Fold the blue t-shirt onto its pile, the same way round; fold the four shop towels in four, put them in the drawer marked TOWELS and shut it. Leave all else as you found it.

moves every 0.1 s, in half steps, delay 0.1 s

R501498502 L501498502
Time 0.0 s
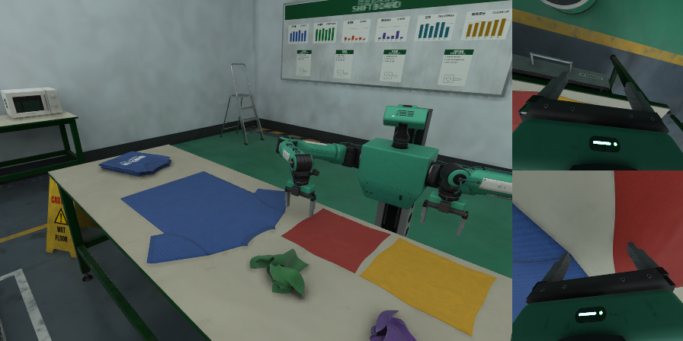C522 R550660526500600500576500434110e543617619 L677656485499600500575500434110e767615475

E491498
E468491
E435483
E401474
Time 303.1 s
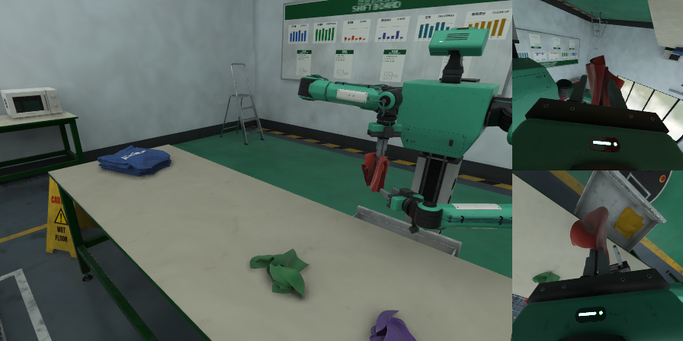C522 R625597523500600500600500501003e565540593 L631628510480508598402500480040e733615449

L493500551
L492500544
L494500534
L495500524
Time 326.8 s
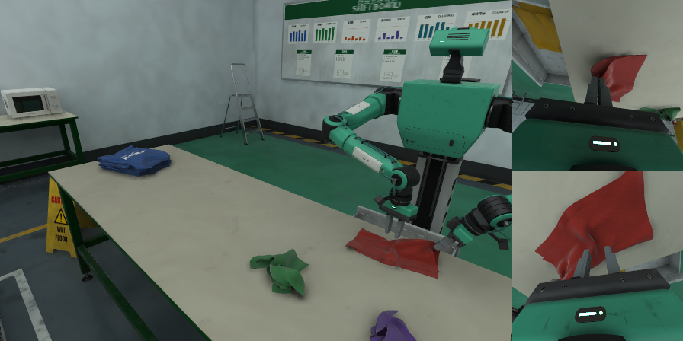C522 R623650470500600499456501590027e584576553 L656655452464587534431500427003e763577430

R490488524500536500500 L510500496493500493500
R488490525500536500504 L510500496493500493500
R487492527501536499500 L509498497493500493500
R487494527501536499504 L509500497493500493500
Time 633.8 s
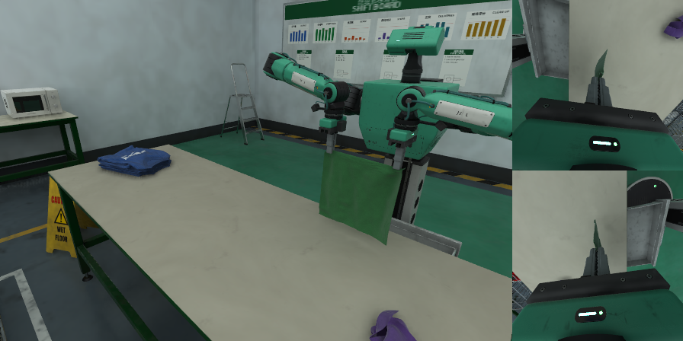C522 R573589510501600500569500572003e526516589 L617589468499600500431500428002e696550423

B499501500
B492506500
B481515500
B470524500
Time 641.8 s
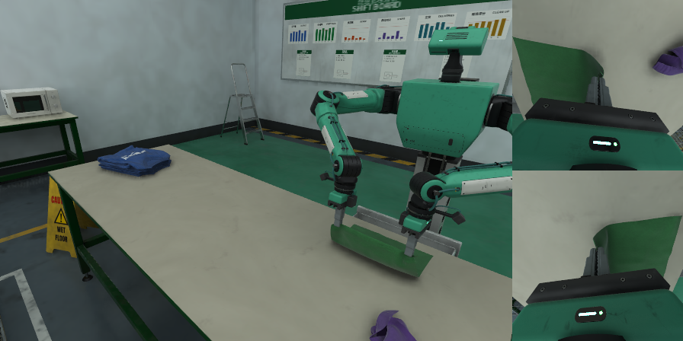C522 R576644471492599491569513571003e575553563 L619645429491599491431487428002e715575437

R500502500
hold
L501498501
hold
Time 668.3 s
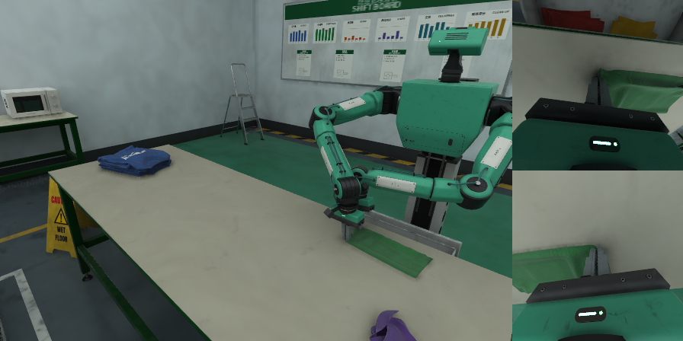C522 R590666484512599503434506575003e575569565 L607668500507597479566479428002e688612475

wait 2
R503492500497500500500 L504492499501500501500
R504482499496498498500 L507478499503500503500
R506470497493496496500e493486510 L509464497506498506500
R509460495492496494500 L511454497507498507500
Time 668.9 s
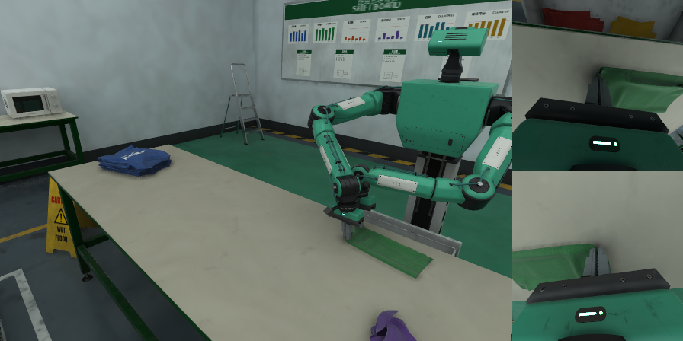C522 R590663483513599500433509574003e574568567 L608664500505598481567482428002e689612473

R509456495493500496500 L514450495506502506500e512484472
R510458496497506497500 L516450493504508504500
R510458496499510499500 L517452492504512502500
R513458496500514500500 L520454489503512500500
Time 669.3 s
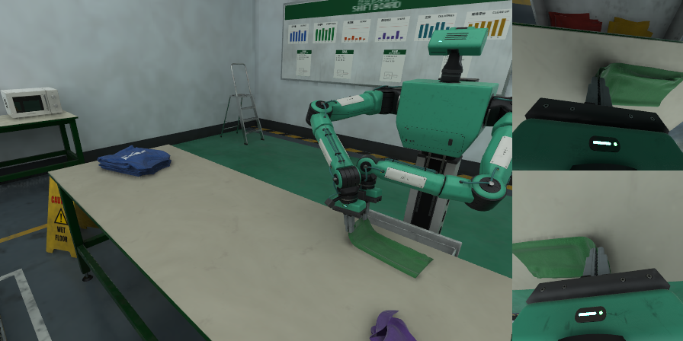C522 R592653482516599496437513576003e572563569 L611652498501599484563487423002e692608467

R516458496501514501500 L521454491503514500500
R516458496503514503500e503472492 L523454489501514501500e514470465
R516462496501514504500e503472492 L523458489501514501500e511456459
R517466498501512501500e503478494 L523464486503512500500e511462465
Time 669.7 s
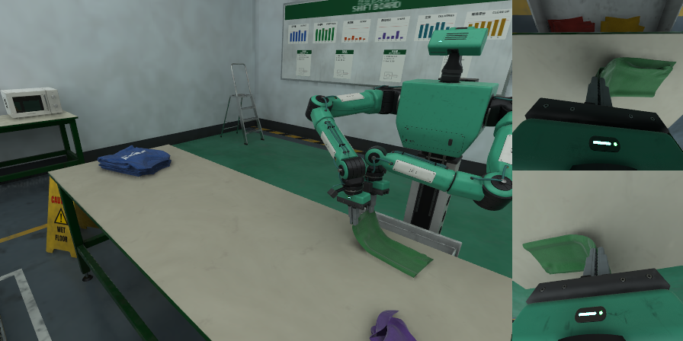C522 R595645481513599496445511583003e572557569 L615643496498599485555489417002e695602460

R514474498500510500500 L519472491503510500500e511472473
R510480499500508500500 L514478495e508480482
L509488497500502500500e500486492
R504496502
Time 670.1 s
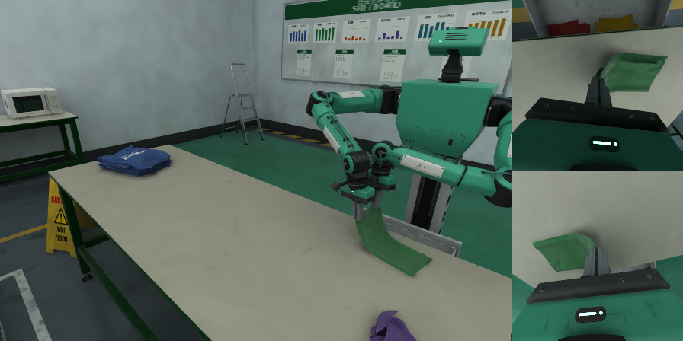C522 R597642481513599495448511585003e572554569 L618640495498599486552490415002e697598456

hold
hold
hold
R507484499501506501500 L511484495501506501500
R513466499503512503500 L522468488503514500500e513468473
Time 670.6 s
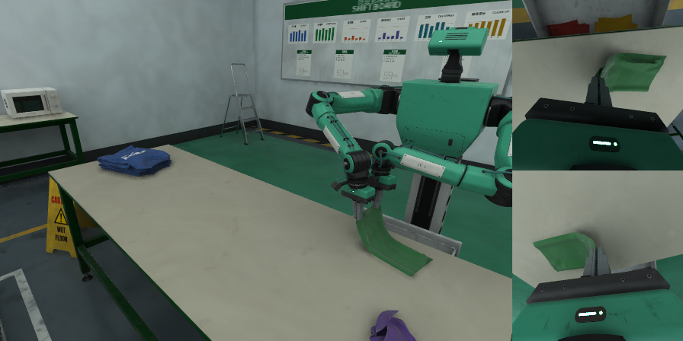C522 R597640481513599496451510587003e572554569 L619638494497599487549490414002e698597455

R518448499504518502500 L530450480504520502500e525446457
R523438501504524502500 L537440476504524502500e532450456
R523436503506528503500 L539436477504526502500
R522438509506528503500 L536440483504526502500
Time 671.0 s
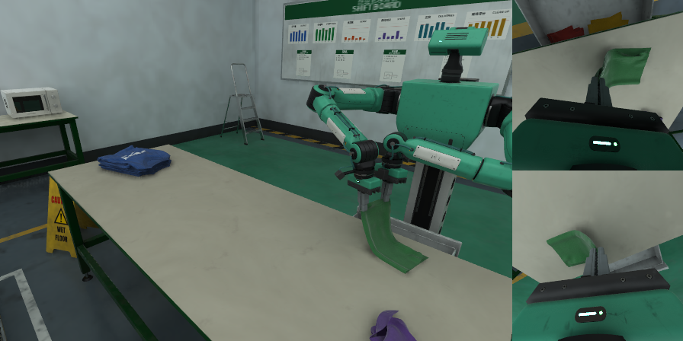C522 R601630481511599497465507593003e573546569 L625627490494599490536493407002e704588446

R519444512504526502500 L527444491507526502500
R515450516504526502500e503464506 L517450498506528500500
R515454522506528500500e503464509 L511452503503528500500e507458485
R513454526503528500500e498468516 L510456510503528500500e503446483
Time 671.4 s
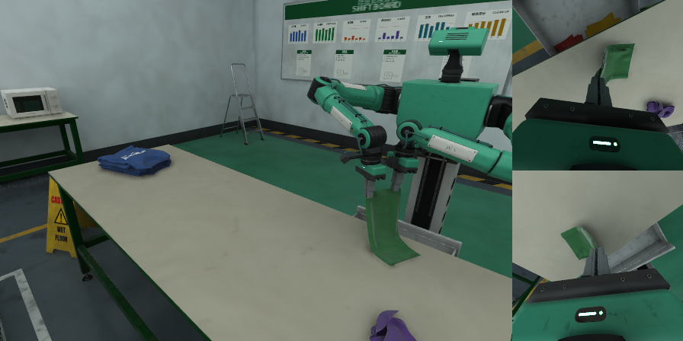C522 R604619484509600498484503599003e573537571 L629616488492600495516497401002e708581442

R511456531503528500500e495472524 L508458514503528500500e499454487
R509458536503528500500e495472527 L508458514501528499500
R509462541503526500500e494474531 L507460516501526499500
R509464544503526500500e492474535 L508464517503526500500
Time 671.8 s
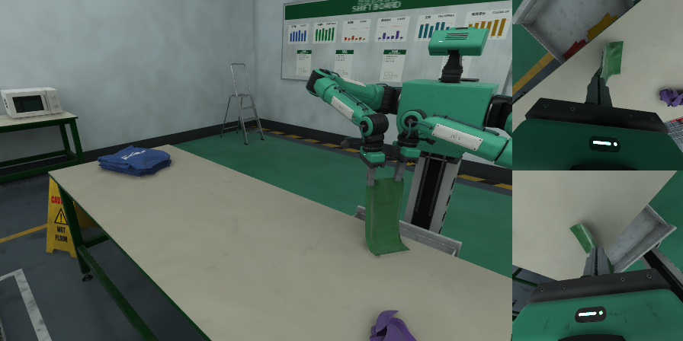C522 R606609493508600498507502600003e572530577 L631607492492600499493499400002e708573440

R509468547501528499500e492478538 L511468520503528500500
R509470550501528499500e492478541 L512472522501528501500
R509476553503528500500 L509478524503526500500e497476497
R513480554504526499500 L511480526503526500500e497464497
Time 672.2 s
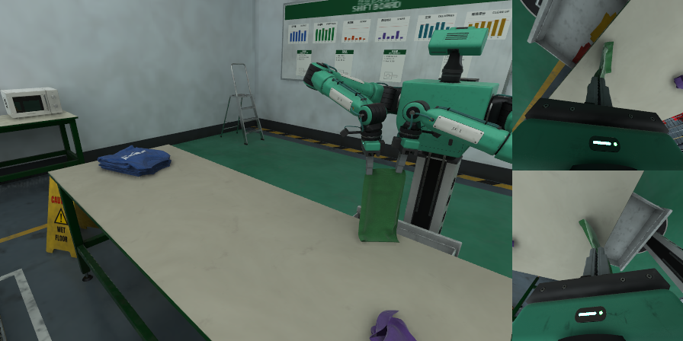C522 R608604503508600497527501596003e570525587 L632601496492600503473500404002e707569440

R514484558506526497500 L511482531503528497500e490472501
R517484564506526497500 L509484538503528497500
R519486570504528499500 L509488547504526499500
R519486573504528499500 L507486551504526499500
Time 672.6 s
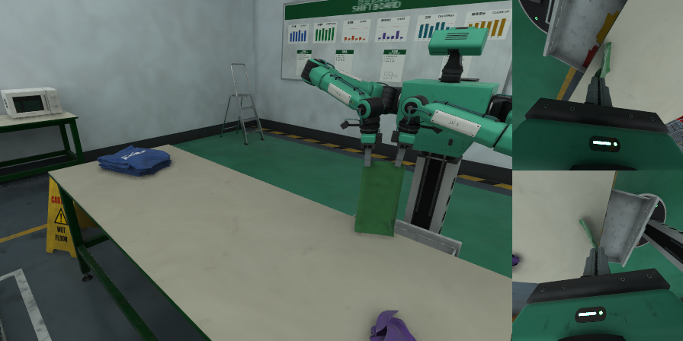C522 R611601515509600498544498590003e568522598 L634599503493600506457503410002e704565441

R522490576506526497500e497486555 L510490554506528497500
R524492574506526497500 L511492555506528497500
R525496570506524497500 L514496556506524497500
R527502569506520497500 L517502556503520497500
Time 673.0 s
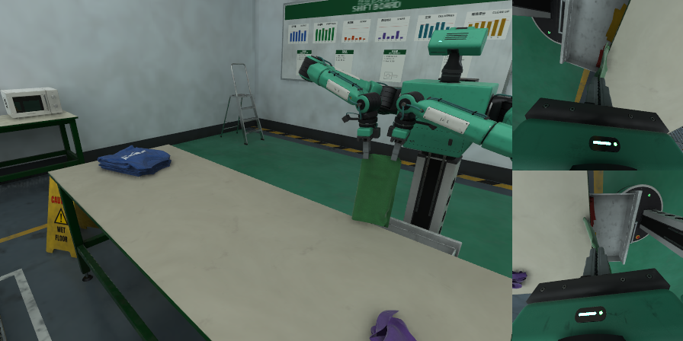C522 R615600531511599499560494580003e568520610 L635597515497599511440507420002e698566445

R529516569507516496500 L521518557504514496500
R531532570506512494500e496518534 L524532560506510494500
R532544563506510494500e494520525 L527544557507510496500
R534550556506508494500e493524515 L530550555507510496500
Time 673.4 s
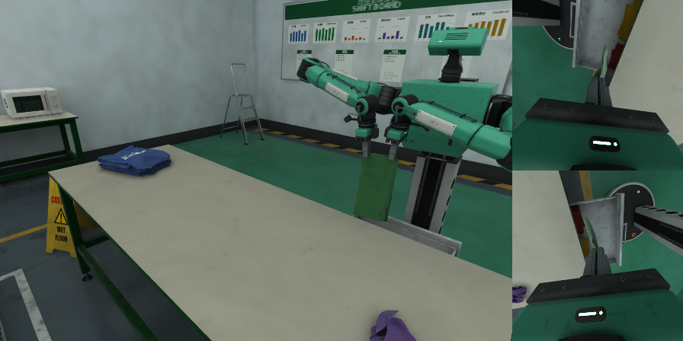C522 R621606545514599502567489573003e567523619 L640604528501599514433512427003e693571449

R537554550509506495500e492528500 L533556546507506493500
R538556543510502493500e489530488 L536558541509502492500
R537560536510500490500e489534480 L536560535509500492500
R534566533510500490500e485554481 L536564532510500490500
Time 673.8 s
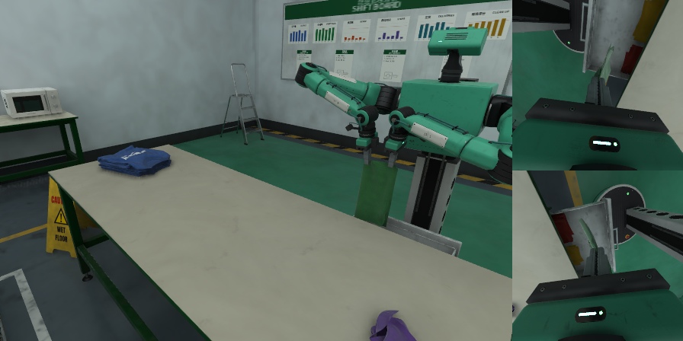C522 R629621555521597509568479571003e565529617 L647619538508597521432521429003e693581452

R536566535510500490500e483572485 L537566534510500490500
R536564535512500489500 L536564535512500489500
R536556535512500489500e490558487 L536556535512500489500
R533548532512500489500e492562497 L533548532513500490500
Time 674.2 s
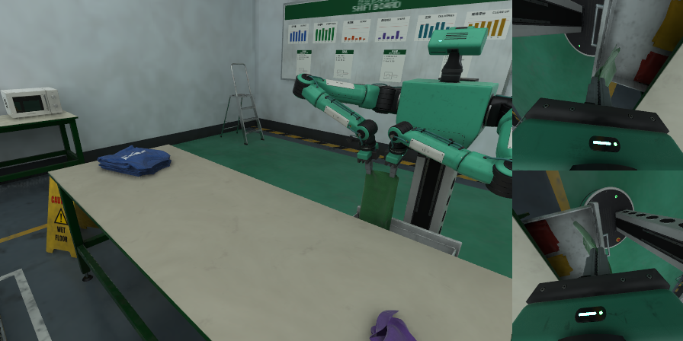C522 R635633562527595516566469569003e562542614 L653630544515595528434531431003e696592454

R528536526509500492500e496554498 L528536526510500493500
R521524519506502494500 L521524519506500494500
R512512510503500497500 L512512510504500496500
R507502504501500499500
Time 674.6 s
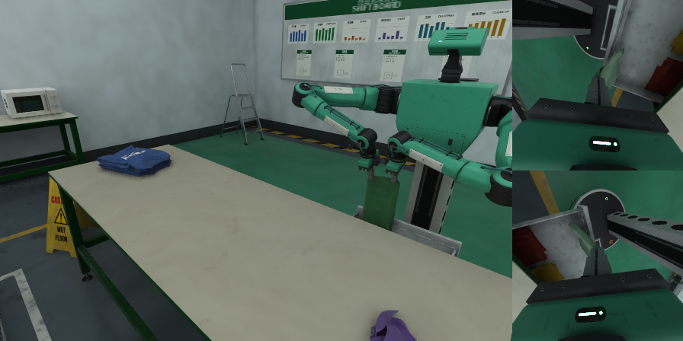C522 R639639566532593520564463567003e561550614 L658637549520592533436537433003e698598455

L503498500500500500500
hold
L503498500
hold
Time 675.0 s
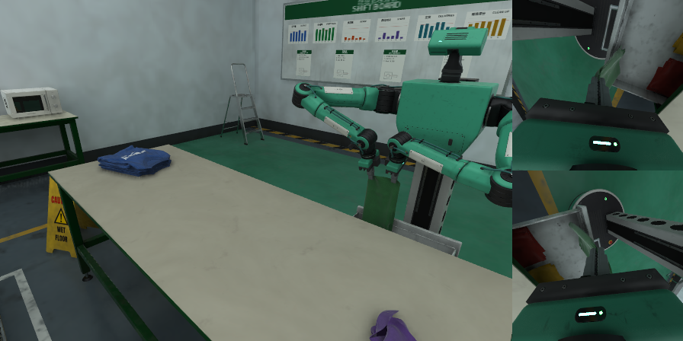C522 R639639566532592521564463567003e561550614 L658637548520592533436537433003e698598455

hold
hold
hold
hold
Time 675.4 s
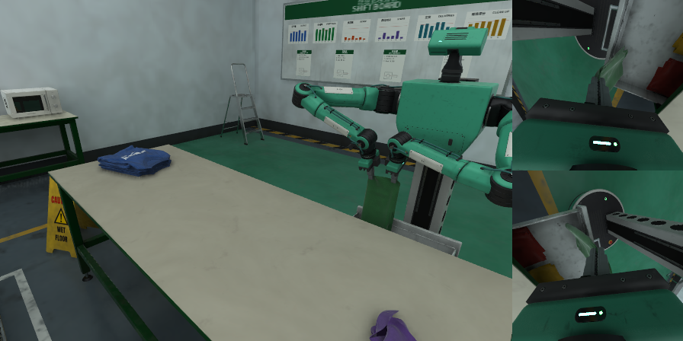C522 R639639566532592521564463567003e561550614 L658637548520592533436537433003e698598455

hold
hold
hold
hold
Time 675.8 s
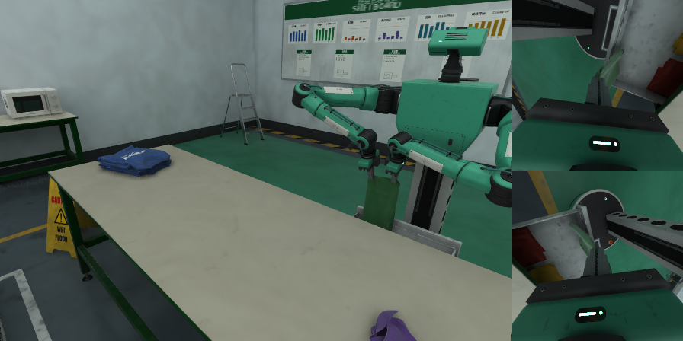C522 R639639566532592521564463567003e561550614 L658637548520592533436537433003e698598455

hold
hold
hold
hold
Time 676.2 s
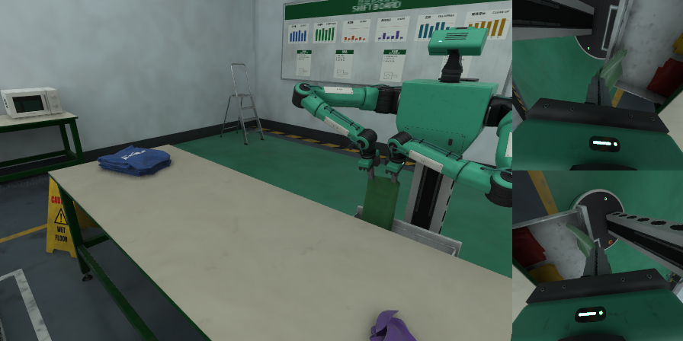C522 R639639566532592521564463567003e561550614 L658637548520592533436537433003e698598455

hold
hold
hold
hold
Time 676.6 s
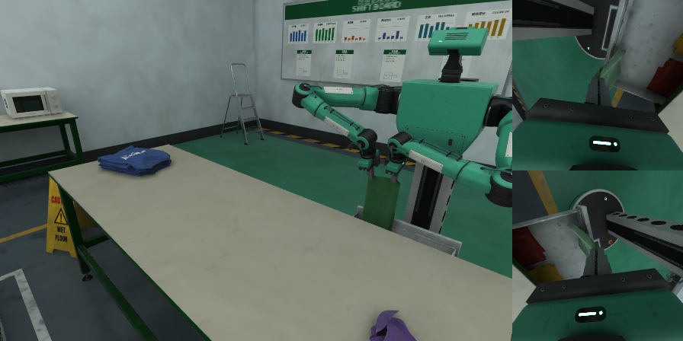C522 R639639566532592521564463567003e561550614 L658637548520592533436537433003e698598455

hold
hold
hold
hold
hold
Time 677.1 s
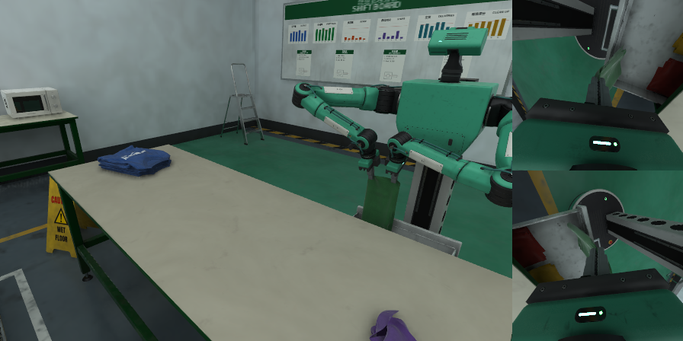C522 R639639566532592521564463567003e561550614 L658637548520592533436537433003e698598455

R510508507 L510508507
R514516512 L514516512499500501500
R507526504494500506500 L507526504494500506500
R495530491488500511500e500528500 L493530490488500511500
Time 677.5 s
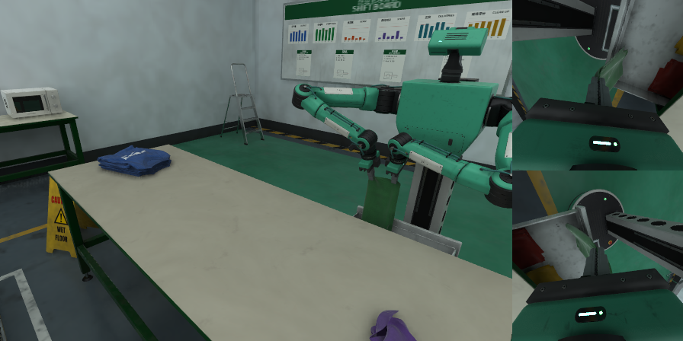C522 R640642567531593519565465567003e561553613 L659640550518593531435535433003e698600456

R482534478484500515500e500538508 L481534477484500515500e500496497
R472534471483500517500e500530506 L471534470483500517500e497488494
R468534467483500519500 L468534467483500519500
R470532465483500519500 L468532467483500519500
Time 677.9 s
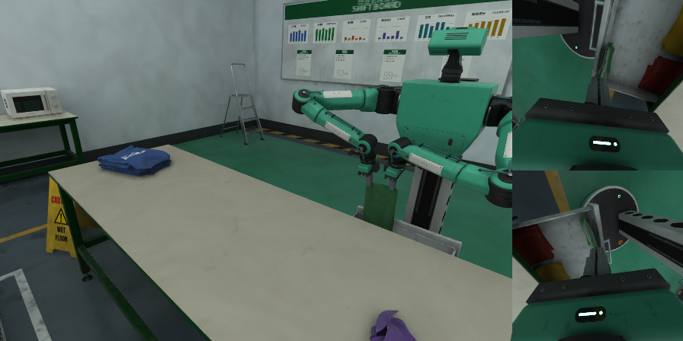C522 R635650562520598508568481571003e561559613 L653647544507598520432519429002e698598455

R471534467481500518500 L471534467483500517500
R470534468481500518500 L471534467483500517500
R471536470483500517500 L471536470481500518500
R473536468483500517500 L471536470481500518500
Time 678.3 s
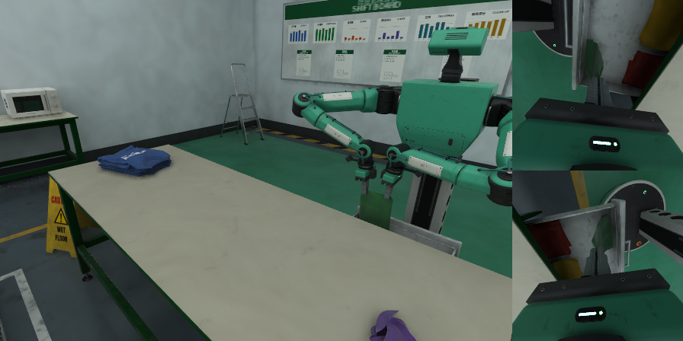C522 R628658554507600495569498572003e561563612 L646655537495600507430501428002e697597455

R474538470481500518500 L474536470484500518500
R474538472480500519500 L475538471483500519500
R474538472480500519500 L475538471481500518500
R477538473481500518500 L475538474481500518500
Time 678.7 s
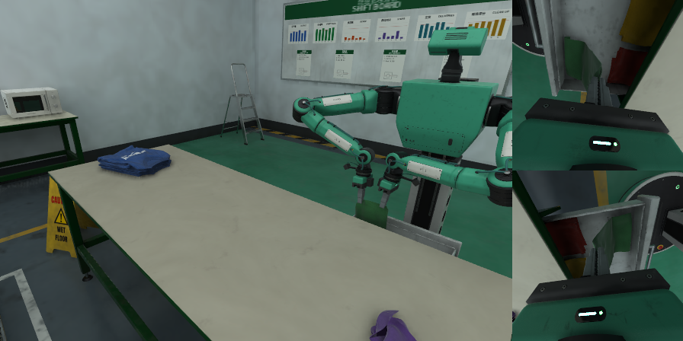C522 R622666548494598481568517571003e562570612 L640664530482598494431483429002e697598456

R477538473481500518500 L474538472483498519500
R475538471480500519500e511556512 L475538471481498521500
R474538472481500521500e511556514 L475536471480500519500
R474536475481502521500 L474536472480500519500
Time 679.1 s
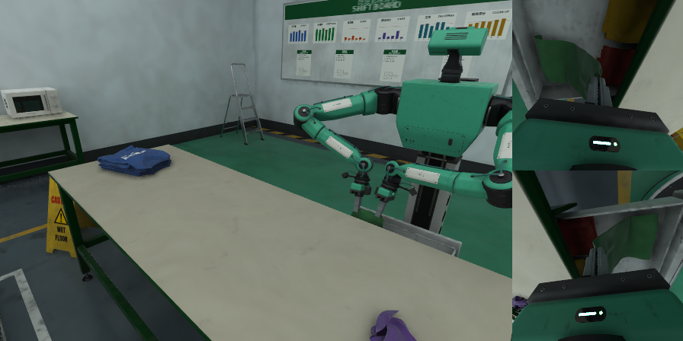C522 R616675542482593468564536568003e564581613 L634672524469593480435464433002e697601458

R474536472480500519500 L474536472480500519500
R475536471481500518500 L477538473481500518500
R478532474483500517500 L478534474484500518500
R482526478484500515500 L479528478487500515500
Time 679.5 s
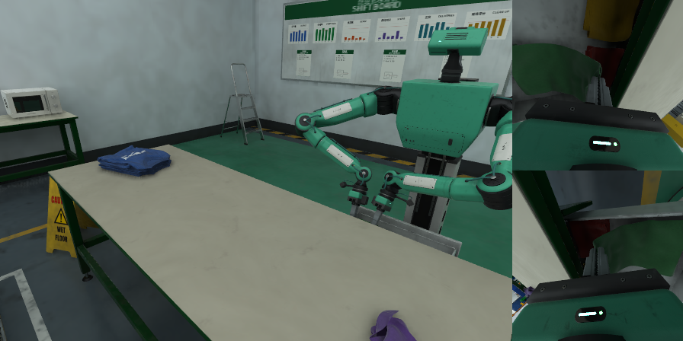C522 R610683536470585456559552561003e567589612 L629680518457584468441447439002e696605461

R485520484488500511500 L486522485488500511500e493506510
R490514490491500508500 L490516490491500508500
R496506496
R501500499
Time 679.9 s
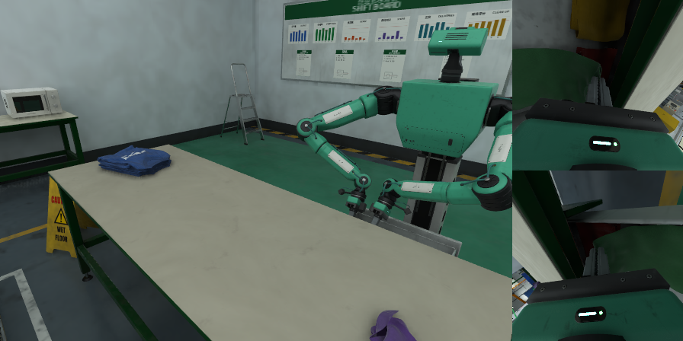C522 R608686533465580451556560558003e568594612 L626684516452580463445440442002e695606463

L503498500
hold
L503498500
R506492503503500497500 L507492504503500497500
R511484509507500493500 L511482509507500493500
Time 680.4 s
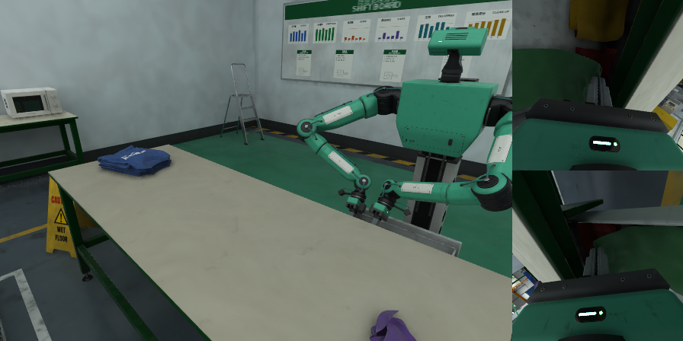C522 R608686534466581452556559558003e568593612 L626684516453580464444441442002e695606463

R515472513512500489500e487466495 L515472513513500488500
R517466517516500485500 L518464516516500485500
R518460516517500483500 L518458516517500483500
R518458516519500482500 L518456516517500483500
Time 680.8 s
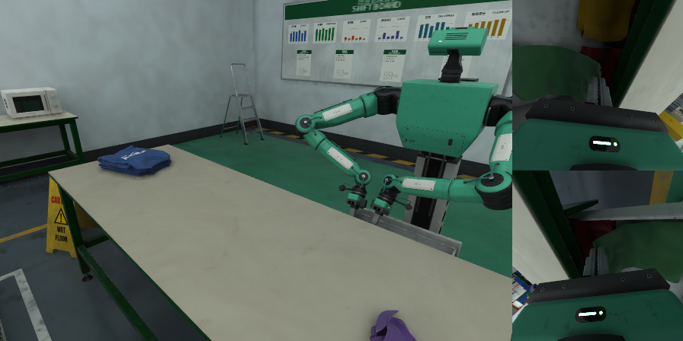C522 R611681536473587459561548563003e565585612 L629678519460587471439451437002e696602459

R515454513519500482500 L517454515519500482500
R514452512517500483500 L515452513517502483500e499468482
R514450512517500483500 L514450512517500483500
R514446512517500483500 L514446512517500483500
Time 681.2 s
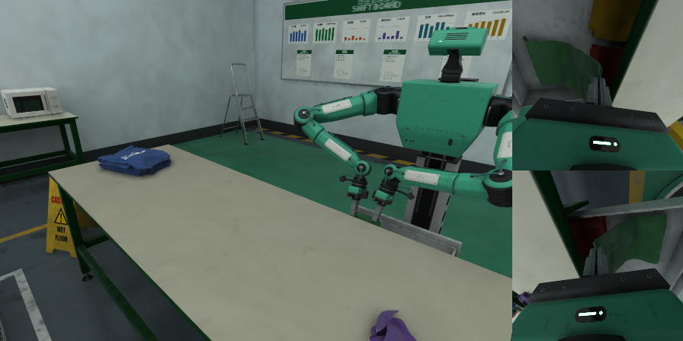C522 R614671539484594471566532568003e563575613 L632668522471594483434468432002e696596455

R514442512516500485500 L514444509516500485500
R512442510517500486500e493446493 L512442510516500485500
R510442507517500486500 L510442507513500485500
R506440503515500486500 L507440504512500486500
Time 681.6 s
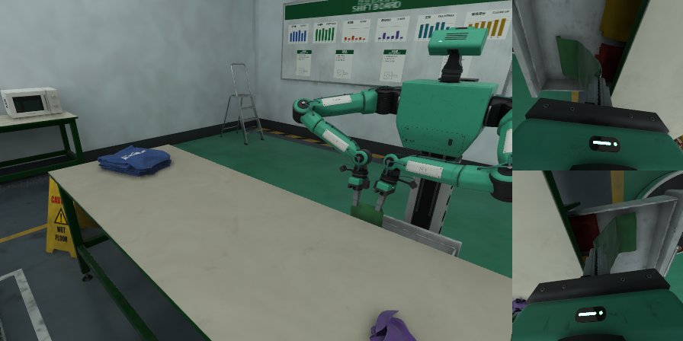C522 R616659542495598482568516571003e561564613 L634656524483598495432484429002e697591453

R504440502512502489500 L504442502512500489500
R503442500509500492500 L503444500510500490500
R500446497507500493500 L501446499507500493500
R499452496507500493500 L499452496506500494500
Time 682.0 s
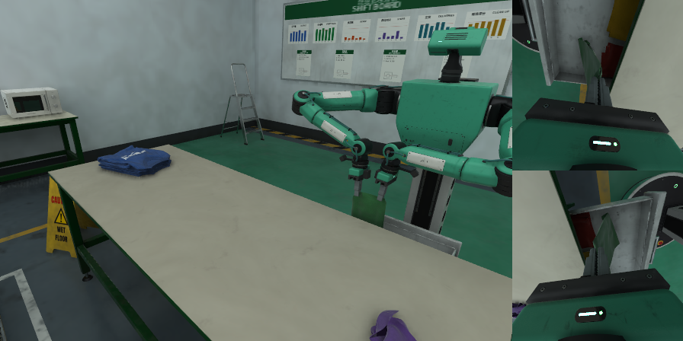C522 R616645542503599490569505572003e561557615 L634643524491600503431496428002e696586451

R499464496506500494500 L499464496506500494500
R499474496504500496500e500478497 L499474496504500496500
R500486497e502488493 L501484499
R503494500
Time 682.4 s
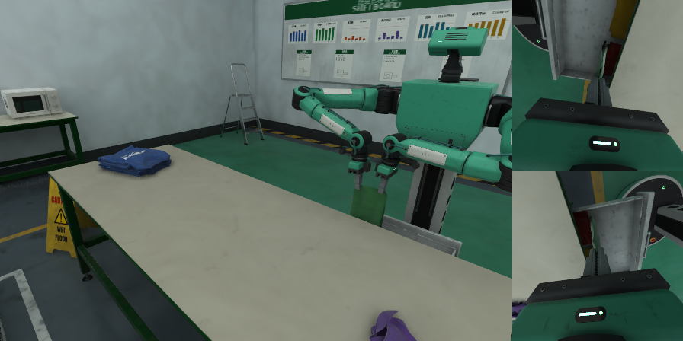C522 R615640541506600494569500572003e561552615 L634637523494600506431500428002e696583450

hold
hold
hold
hold
